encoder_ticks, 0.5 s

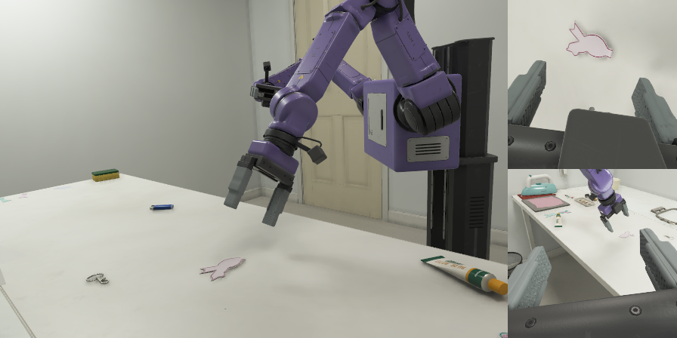R joints 149 47 32 113 56 -66 75, 433 -50 1039, -12 99 -8, 96 14 23, 94. L joints 157 1 -30 118 19 -10 -86, 492 488 841, 43 35 -83, -61 -57 -55, 94. Torso joints 570. Camera 452 1173 1055, 4 -98 -20, -100 -3 -7
3739,2584,2417,3335,2690,1297,2903,94,3836,2058,1712,3391,2266,1933,1073,94,570

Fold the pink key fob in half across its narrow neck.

3741,2584,2417,3335,2690,1297,2905,94,3841,2134,1656,3231,2322,1609,1112,94,568
